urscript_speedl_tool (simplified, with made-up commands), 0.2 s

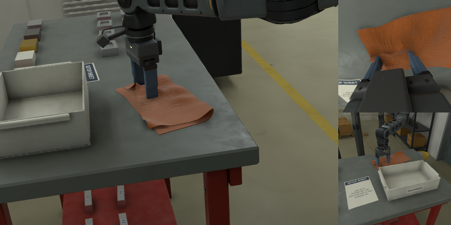R -95 470 1161, 0 100 1, 39 1 -92, 75. Camera 1345, -3 42 91, 100 8 0

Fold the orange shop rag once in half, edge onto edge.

speedl(in_tool([0.011, 0.026, 0.000, 0.00, 0.00, 0.00]), a=5)
rq_move(11)
